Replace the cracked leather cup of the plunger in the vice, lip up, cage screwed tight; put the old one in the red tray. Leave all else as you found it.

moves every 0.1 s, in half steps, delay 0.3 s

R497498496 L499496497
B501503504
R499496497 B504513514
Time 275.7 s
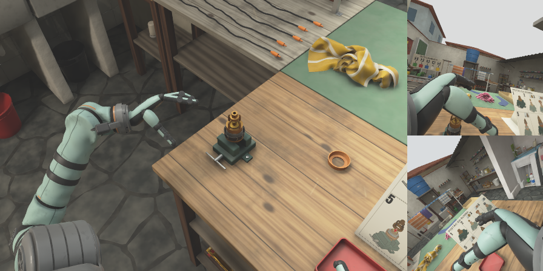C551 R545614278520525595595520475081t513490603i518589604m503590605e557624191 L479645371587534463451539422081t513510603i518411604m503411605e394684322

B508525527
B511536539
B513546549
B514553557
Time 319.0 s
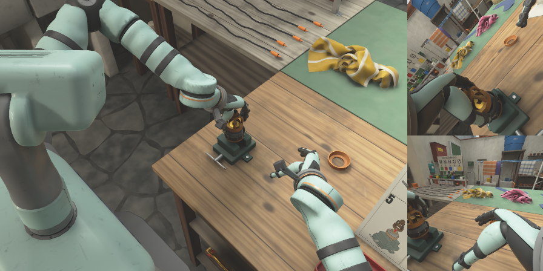C551 R537679366454571553576500565081t513490603i518589604m503590605e553661255 L507683402500600500423500436051t513492605i518429606m503429606e429603415

L497498498500488500500t503464488i499522494m501510496
L498496499500466500500t504463486i499525493m501512496
L500496500500440500500t505461485i499528492m501516496
L500496500502418501500
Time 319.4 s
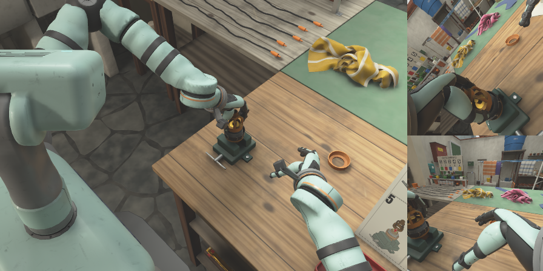C551 R537679366454571553576500565081t513490603i518589604m503590605e553661255 L507683402500600500425500434039t513486605i518434605m503435605e430603415

L500496500502402501500t505462485i499527492m500514496
L498496499501398498500t505465488i499523494m500512497
L497496501501398498500t505470490i499519495m500509497
L497498501502398501500t504474493i499516497m500508498
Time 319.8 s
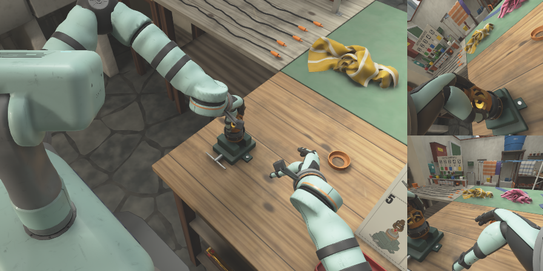C551 R537679366454571553576500565081t513490603i518589604m503590605e553661255 L507683402500600499459499409037t512485605i518435605m504436605e439602410

L497498501502396501500t504477494i499513497m501507498
L497496501500396500500t504479495i499512498m501506499
L497496501500398500500
L497498501500398500500t504476494i499514497m500507498e530544480
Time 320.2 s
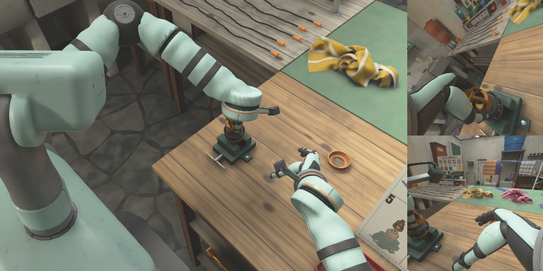C551 R537679366454571553576500565081t513490603i518589604m503590605e553661255 L507683402500600500535500406038t512486605i518435605m503437605e453605401

L496498503500398500500t504473493i499516497m500508498
L496496503500398500500t505471492i499518496m500509498
L496496503501398498500t505469491i499519495m501510497
L495498502501398498500
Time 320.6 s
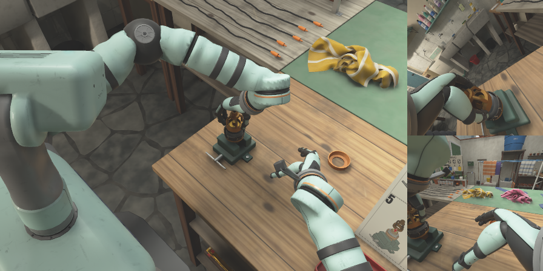C551 R537680366454571553576500565081t513490603i518589604m503590605e554661255 L507683402500600500591500459038t512486604i518435605m503436605e460613396

L495498502500398500500t505470491
L495498502500396500500e464546540
L495498502500396500500
L495498502498398499500
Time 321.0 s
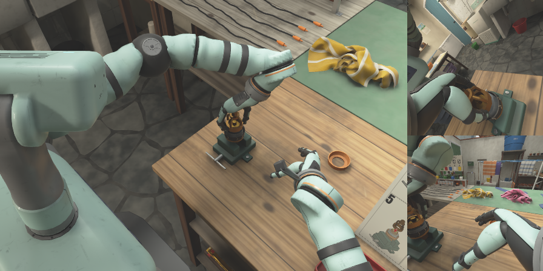C551 R537679366454571553576500565081t513490603i518589604m503590605e554661255 L507683402500600500594500535038t512486604i518435605m503436605e461621396

L493498501499398497500t505471492i499518496m500509498
L493498501499396497500
L493498501498396499500
L495498502498396499500
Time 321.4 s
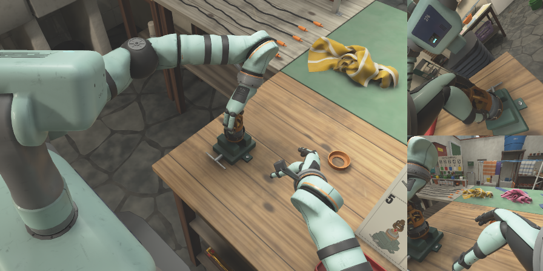C551 R537679366454571553576500565081t513490603i518589604m503590605e554661255 L508683402499600501542500591038t512486604i518435605m503437605e450630407

L496498500499398497500e417562518
L494496499499408497500
L496496500497426496500t504472492i500517496m501508498
L496494500499458497500
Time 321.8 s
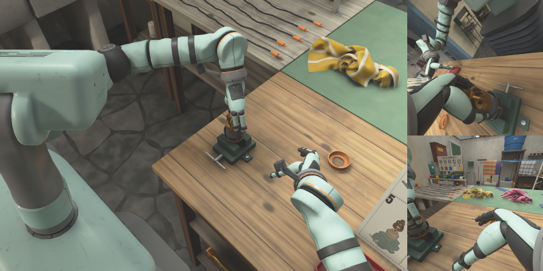C551 R537679366454571553576500565081t513490603i518589604m503590605e554661255 L507683402499600501465499594038t513486605i517435605m503437605e430642417

hold
L497490498498498499500
L497488498t504472492i499519496m501510497
L497490498
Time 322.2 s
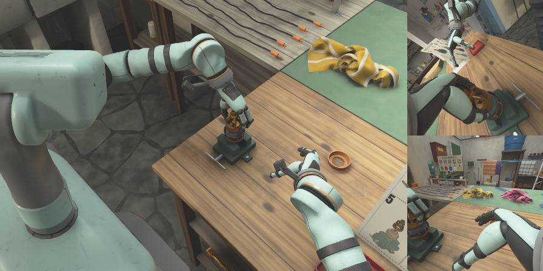C551 R537679366454571553576500565081t513490603i518589604m503590605e554661255 L507683402500600500422500563038t513485604i518434605m503436605e419650418

hold
hold
L498496499
Rt500502501i500498501m500497500 L498492499
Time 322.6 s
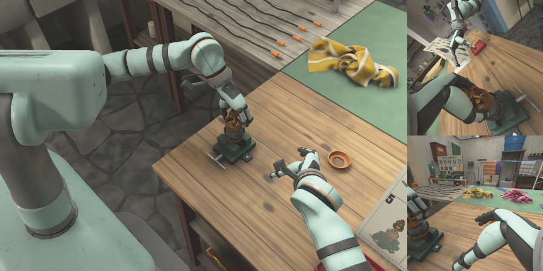C551 R537679366454571553576500565081t513490603i518589604m503590605e554661255 L507682402500600499422500562038t514486605i518434605m503436605e419650418

Rt500508501i500492501m500492500 L500474500
Rt500511501i500489501m500488500 L504458505t502471491i499520495
Ri500489500m500489500 L510452528
R497496501t500510501i500495501m500498500 L514458553
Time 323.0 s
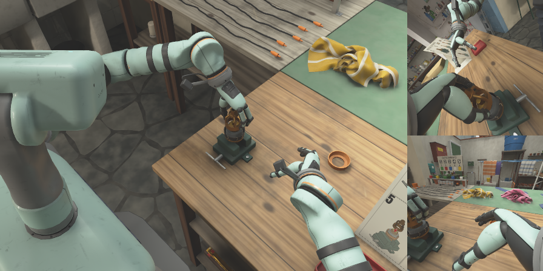C551 R537680366454571553576500565081t513491604i518588605m503588605e554661255 L507681402500600499422500562038t514486605i518434605m503437605e419649418

R487496511493502496500t500501500i500499500m500499500 L520480575
R475494525485504490500t500503500i500498500m500498500 L524498589
R464490540479506484500t501517499i500488499m500492499 L524506589
R455488548474508481500t500500499i500501500m500498500 L522506581
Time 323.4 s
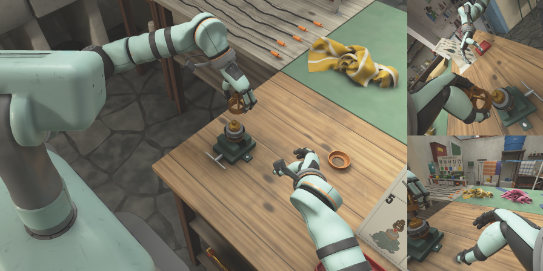C551 R537679366455572553576500565061t513503605i518576606m503578605e554661255 L510672411500600499422500563038t514486605i517434605m503437605e422643419

R451486551472510480500t500505500i500497500m500497500 L515502559
R449486550470510479500t499492500i500505500m500502501 L507500536t501471491i500520496
R449486550471508477500m500501500 L503498515
R449486550471508477500 L499496502
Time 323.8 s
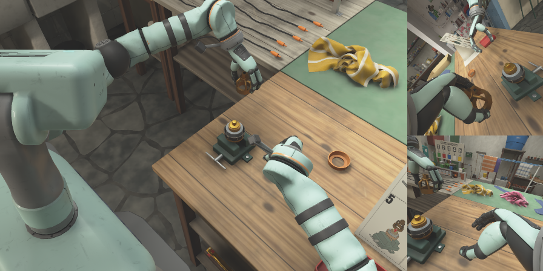C551 R529679376466585541579502561050t513510605i518572606m504573605e554659272 L516674429500600498422501563038t514486604i517434605m503437605e432638417

R451488551470508479500
R451488551470508479500
R450492552473508478500
R453500552475508479500 Lt501472492i499519496m501509498
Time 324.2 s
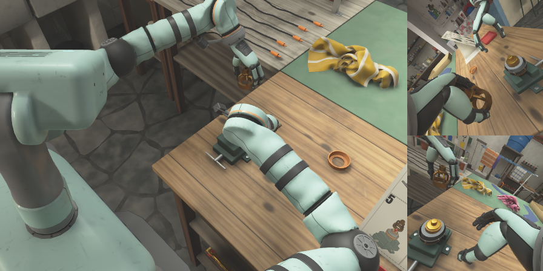C551 R519677387483596522584502555057t512504605i518574606m504574605e548650299 L517674433500600499422501562038t513485604i518434605m503436605e437636415

R462524543483506486500
R471548532492502493500
R487550516
R497538501 Lt503474492i498518496
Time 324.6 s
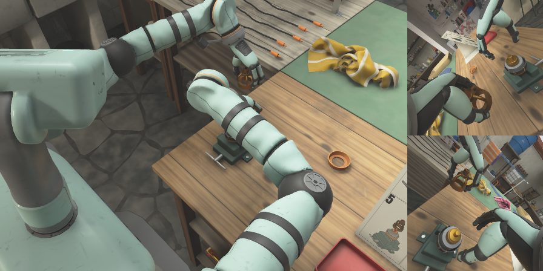C551 R509678399498600502587501549058t512504605i518574606m504574605e533640321 L517675433500600499422500562038t513485604i519434605m503436605e437636415

R500518496502500501500
R500504496
hold
Lt503472492i499519496
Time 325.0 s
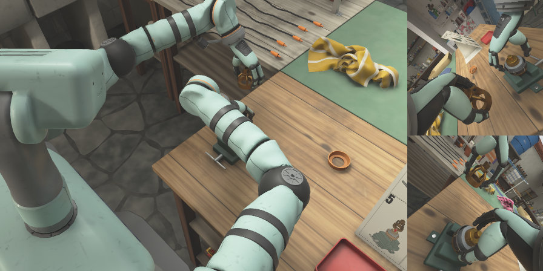C551 R507688402500600500587500549058t512504605i518574606m504574605e525644326 L517675433500600499422500562038t512485604i518434605m504436606e437636415

hold
hold
hold
R500496496 L499494493
hold
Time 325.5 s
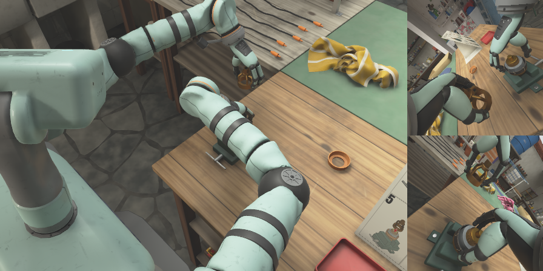C551 R507688402500600500587500549058t512504605i518574606m504574605e525645326 L517675433500600499422500562038t512485604i518434605m504436606e437636415

R500496496
L500496496
hold
Rt500504500i500496500m500494500
Rt500510500i500491500m500489500
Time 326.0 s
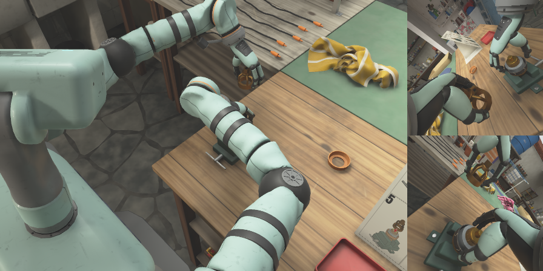C551 R507688402500600500587500549058t512504605i518574606m504574605e525645326 L517674433500600499422500562038t512485604i518434605m504436606e437636415

Rt500511500i500490500m500488500
Rt500510500i500494500m500495500
Rt501501500i500500499m500499500 Lt504472492m500510497
Rt501506499i500496499m500497499
